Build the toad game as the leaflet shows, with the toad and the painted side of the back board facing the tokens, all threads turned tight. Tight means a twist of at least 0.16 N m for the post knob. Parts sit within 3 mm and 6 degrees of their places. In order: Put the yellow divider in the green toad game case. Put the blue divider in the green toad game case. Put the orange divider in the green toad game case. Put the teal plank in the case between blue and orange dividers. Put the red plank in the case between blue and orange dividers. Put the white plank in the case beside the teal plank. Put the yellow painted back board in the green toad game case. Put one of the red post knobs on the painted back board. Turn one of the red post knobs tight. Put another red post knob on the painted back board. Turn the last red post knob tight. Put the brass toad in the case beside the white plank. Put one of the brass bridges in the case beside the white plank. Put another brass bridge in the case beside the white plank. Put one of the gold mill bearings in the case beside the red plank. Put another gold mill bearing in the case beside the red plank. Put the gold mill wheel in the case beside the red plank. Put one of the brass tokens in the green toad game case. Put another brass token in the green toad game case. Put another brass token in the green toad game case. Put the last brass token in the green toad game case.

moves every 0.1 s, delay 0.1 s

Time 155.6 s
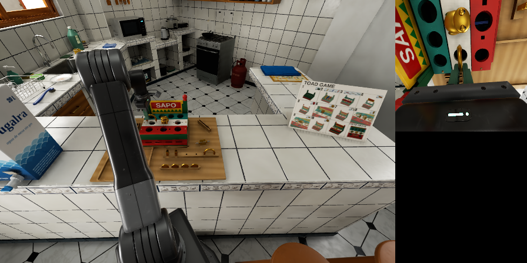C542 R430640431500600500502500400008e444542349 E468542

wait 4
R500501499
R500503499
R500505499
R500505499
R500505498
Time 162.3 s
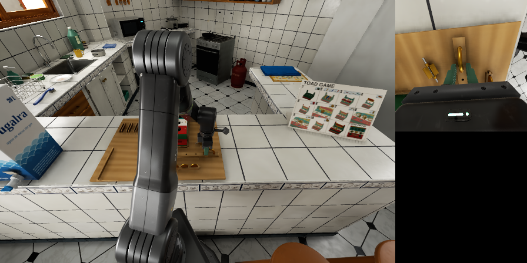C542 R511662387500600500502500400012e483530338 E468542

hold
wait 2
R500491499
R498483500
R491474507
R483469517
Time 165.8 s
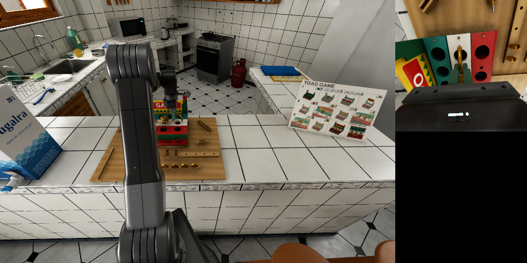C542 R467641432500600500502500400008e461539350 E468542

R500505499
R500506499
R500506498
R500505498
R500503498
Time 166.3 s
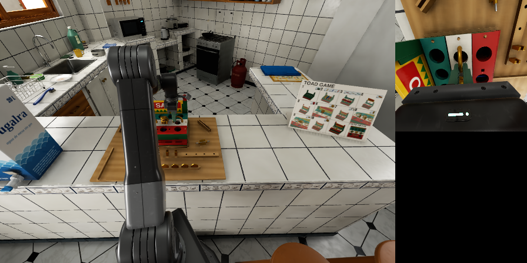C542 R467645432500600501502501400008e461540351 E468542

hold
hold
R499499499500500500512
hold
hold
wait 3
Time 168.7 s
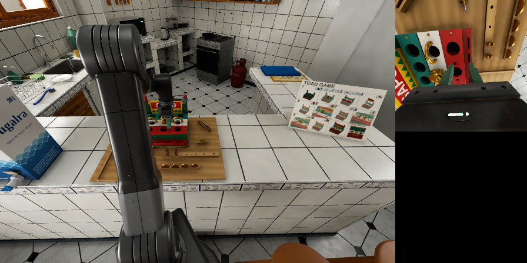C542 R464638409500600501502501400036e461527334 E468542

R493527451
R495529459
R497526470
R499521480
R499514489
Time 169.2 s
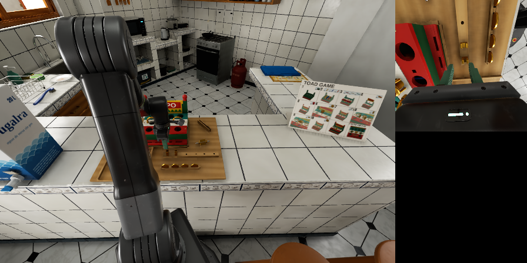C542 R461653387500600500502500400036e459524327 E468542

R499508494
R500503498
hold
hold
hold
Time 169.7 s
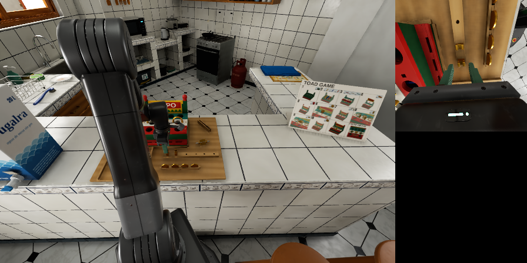C542 R461655386500600500502500400036e458525328 E468542

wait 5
R500506499
R500512499
R500516499
R500516499
R500512498
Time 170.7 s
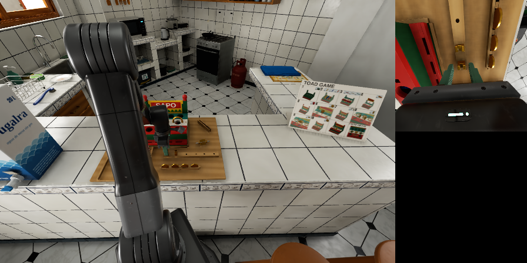C542 R461662386500600500502500400036e457527333 E468542

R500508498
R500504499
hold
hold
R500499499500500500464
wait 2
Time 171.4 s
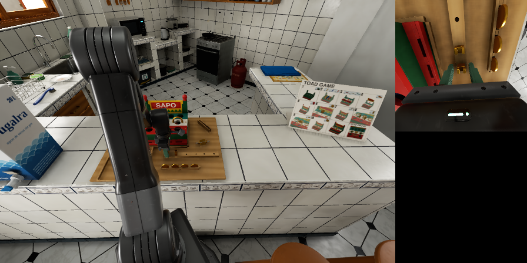C542 R461664386500600500502500400036e457528335 E468542

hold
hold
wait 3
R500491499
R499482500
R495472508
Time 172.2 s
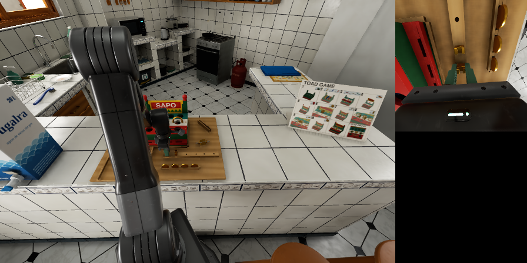C542 R461662386500600500502500400019e457527332 E468542

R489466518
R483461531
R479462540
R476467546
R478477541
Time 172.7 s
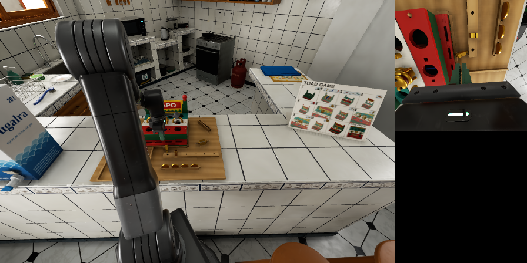C542 R454645399500600500502500400000e456525329 E468542

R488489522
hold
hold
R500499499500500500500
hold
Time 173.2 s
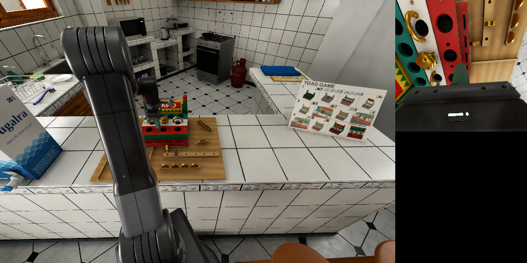C542 R449639410500600500502500400000e454528334 E468542

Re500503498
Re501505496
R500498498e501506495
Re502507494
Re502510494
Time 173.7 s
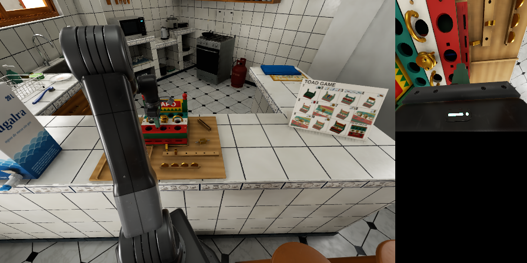C542 R448636410500600500502500400000e455528332 E468542

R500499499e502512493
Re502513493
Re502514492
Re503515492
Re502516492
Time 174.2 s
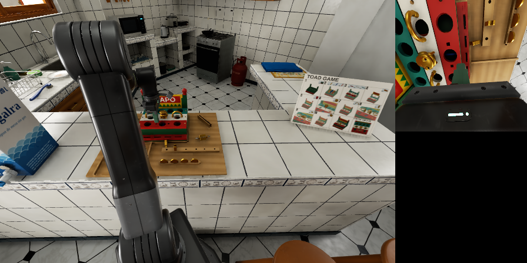C542 R448628410500600500502500400000e456525329 E468542

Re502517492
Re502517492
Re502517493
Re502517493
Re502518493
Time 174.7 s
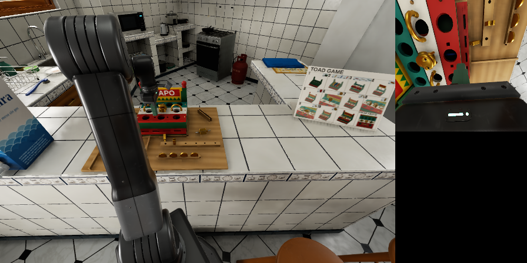C542 R448616410500600500502500400000e457524324 E468542

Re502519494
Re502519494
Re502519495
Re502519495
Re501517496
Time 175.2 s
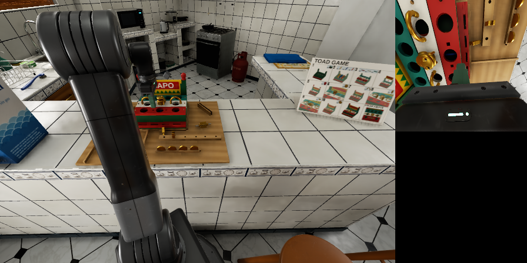C542 R448605410500600500502500400000e458522321 E468542

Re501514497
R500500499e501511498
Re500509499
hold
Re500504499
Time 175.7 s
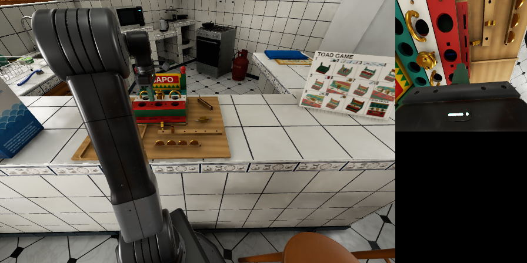C542 R448598410500600500502500400000e458521320 E468542

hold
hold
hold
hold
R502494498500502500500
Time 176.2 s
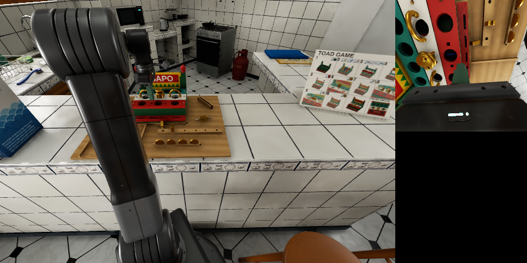C542 R448597410500600500502500400000e458521320 E468542

R503489497500506499500
R506493495500517497500
R508502493499528494500
R509508493498535493500
R508511493498537494500
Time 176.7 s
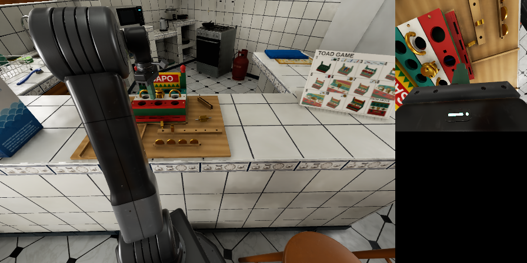C542 R452596408507600497466499406000e458520319 E468542

R508513492497537494500
R508514491496537494500
R507515491495537495500
R507516491494537496526
R506518490494537497500
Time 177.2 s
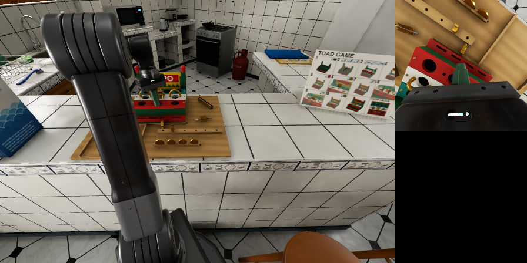C542 R456604404510598483414500449000e458523325 E468542

R506520490494535497500
R505522490496526498500
R505523491497515499500
R502517493499507500500
R501509495
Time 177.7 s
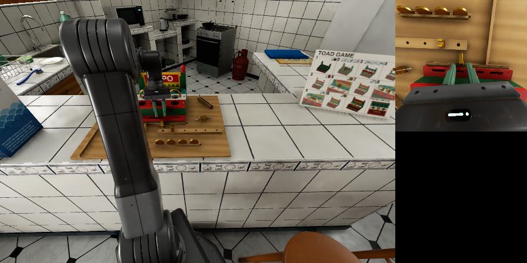C542 R458615400504596473401500487026e459525329 E468542

R500503497
hold
hold
R500504498499500499500
R501509496498500499500
R501513495
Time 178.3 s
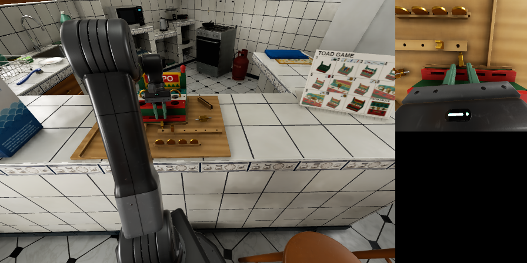C542 R458617399504596472401501488026e459525330 E468542

R501513495
R500511495
R500507496
hold
hold
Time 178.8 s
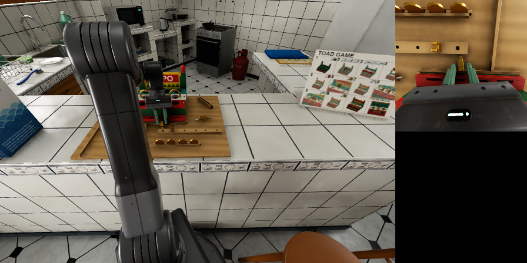C542 R458623397504596471401501487026e458526331 E468542

R500499499500500500474
hold
hold
hold
hold
hold
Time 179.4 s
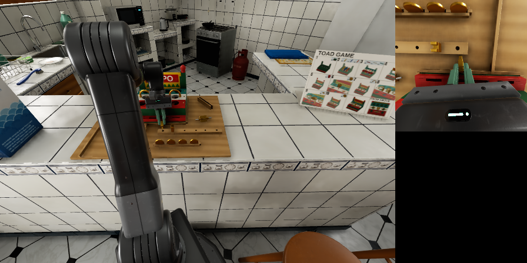C542 R458623397504596471401501487011e458526331 E468542

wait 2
R500489499
R499477500501500500500
R496463504507500501500
R492455510516501502500
R488455516527502503500
R485461520535503503500
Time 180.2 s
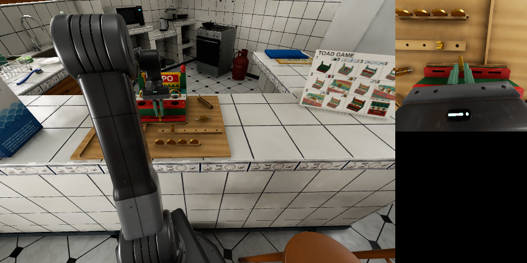C542 R457609400503598482401501488011e460522322 E468542

R484469522540504504500
R485476522541504504500
R487483522541504503500
R488489522540504502500
R488498517532502501500
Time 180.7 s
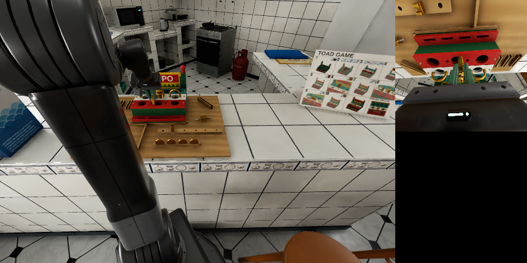C542 R449594412499587549400501496011e464514297 E468542

R488508512522500501500
R491512506511500501500
R495512501504499501500
R499507499
R500503499
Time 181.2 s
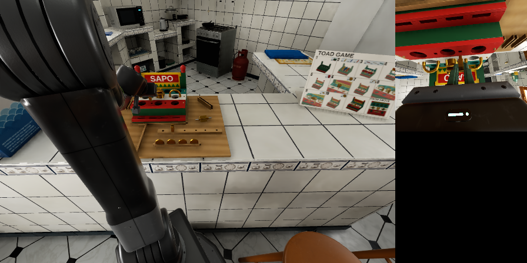C542 R445597417498565576400500498011e464514296 E468542

hold
hold
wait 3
R500501500
R500503501
R501505501
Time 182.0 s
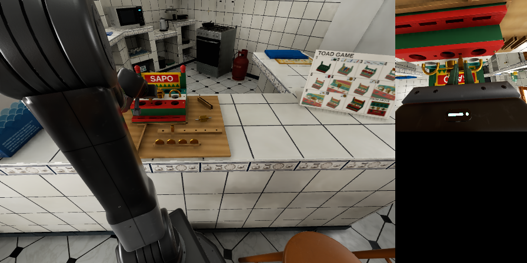C542 R444598418498566575400500498011e464514297 E468542

R500505500
R500506499
R500508499
R500511499
R500513499
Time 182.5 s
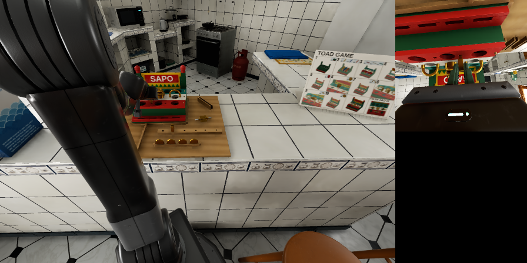C542 R444599418498564577400500497011e464514298 E468542

hold
hold
hold
R500509501
R500505501
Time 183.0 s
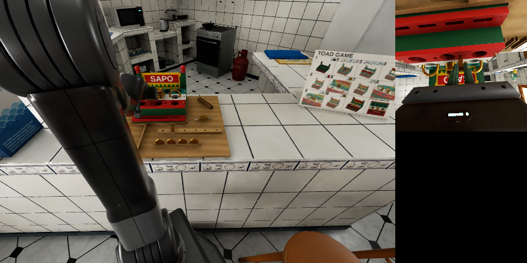C542 R444599418498563577400500497012e464514299 E468542

R500501501497501500500
R500497500
R500496499501500500500
R500496497503500500500
hold
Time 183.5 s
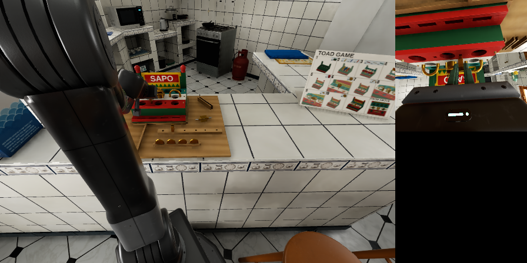C542 R444598417498565576400500498011e464514297 E468542

hold
hold
R500501499
R500502499
R500503499
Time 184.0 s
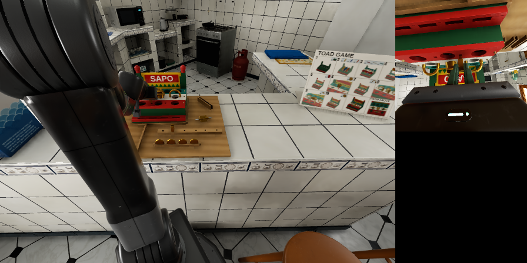C542 R444599417499564577400500498011e464514297 E468542

hold
R500502499
R500502500
hold
hold
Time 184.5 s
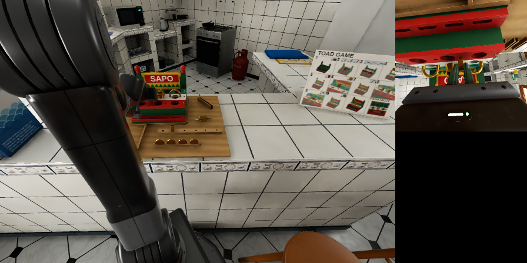C542 R444600417499564577400500498011e464514298 E468542

hold
R500502499
R500504499
R500505499
R500504499
hold
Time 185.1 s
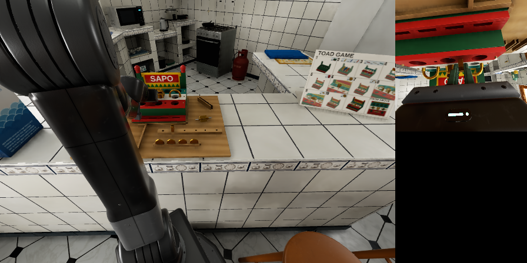C542 R444602417499564577400500498011e464514299 E468542

hold
R500500499500500500510
R500500499500500500508
hold
hold
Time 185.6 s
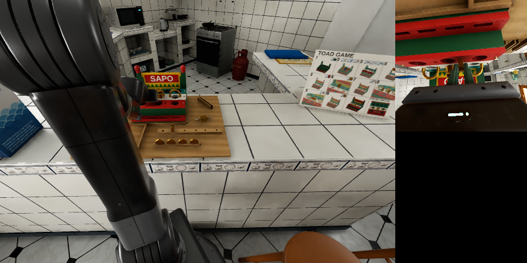C542 R444602417498563577400500498019e464514299 E468542

hold
hold
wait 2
R501495495499500500500
R501491490497500500500
R501488484493500500500
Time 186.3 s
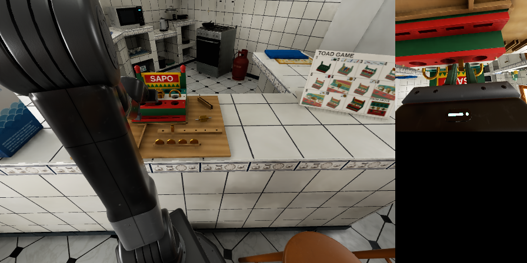C542 R445601416499564577400500498019e464514298 E468542

R501488481490500499517
R501489480491499500500
R503490482495497500500
R508494484495491499500
R511499485492484498500
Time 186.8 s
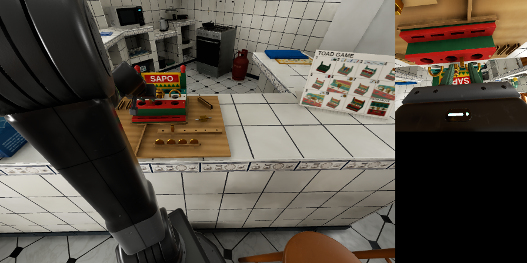C542 R446595407496573568400500494036e468512286 E468542

R511502486489479498500
R511505486488475497500
R511506486487472496500
R512506486487471494500
R513507486488470492500
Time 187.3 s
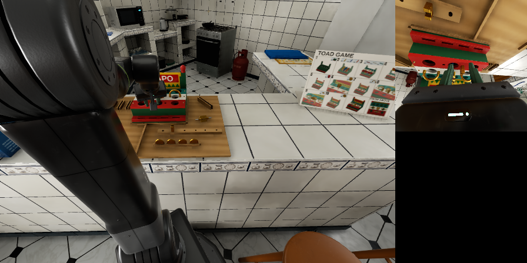C542 R452597399476586545411500454036e469513287 E468542

R514508487489470491500
R515508487490470490500
R516508488491471488500
R517509488492471487500
R518510488493471487500
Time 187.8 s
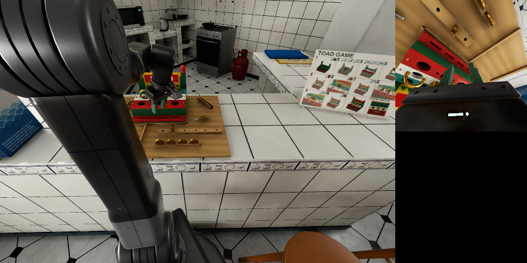C542 R459601393476595517444500417036e468513296 E468542

R519510489495471487500
R519511490496471486500
R518514490498474487500
R515517492499482491500
R511517494500490495500
